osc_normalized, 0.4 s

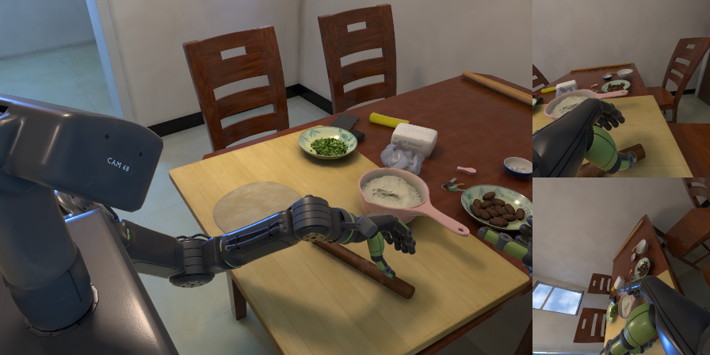R 558 -148 1093, 7 100 7, 95 -4 -32, 96, tips 15 -12 123, 21 106 124, 4 106 125, -13 107 122, -28 104 102. L 578 27 870, 33 -46 -83, -94 -25 -23, 52, tips 15 -13 125, 21 -80 125, 4 -80 125, -12 -81 122, -27 -83 109. Camera 54 -341 1498, 42 69 -58, 85 -53 -2

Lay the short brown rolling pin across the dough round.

[0.000, 0.000, 0.000, 0.000, 0.000, 0.000, -1.00, 0.000, 0.000, 0.000, 0.000, 0.000, 0.000, 0.000, 0.000, 0.000, 0.000, 0.000, 0.000, 0.000, 0.000, 0.000, 0.019, -0.050, -0.091, 0.012, 0.003, -0.005, -0.09, 0.000, 0.000, 0.000, 0.000, 0.000, 0.000, 0.000, 0.000, 0.000, 0.000, 0.000, 0.000, 0.000, 0.000, 0.000]
